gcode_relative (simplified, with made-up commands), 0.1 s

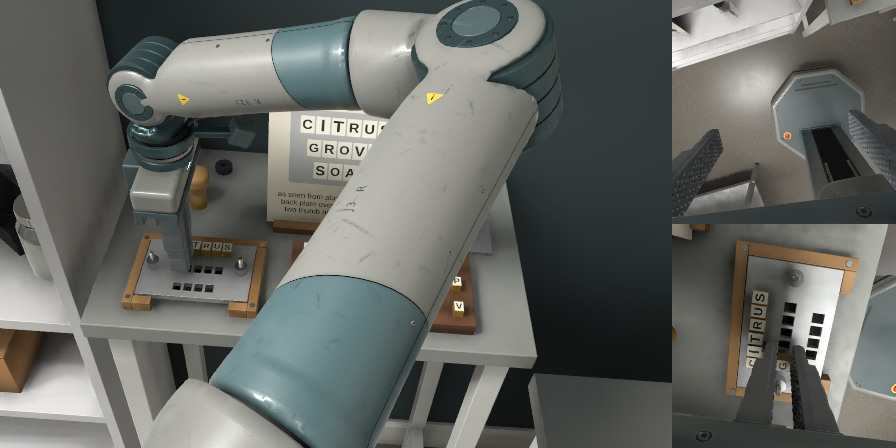R 548 -68 944, 0 0 -100, -99 -14 0, 14. L 331 162 1233, 0 0 -100, 0 -100 0, 128. Camera 6 -332 1611, 69 9 -72, 19 -98 6

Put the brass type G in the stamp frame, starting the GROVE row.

T1 G91 G1 X-0.4 Y-0.3 Z-3.2 A0.0 B0.0 C0.0 S8.0
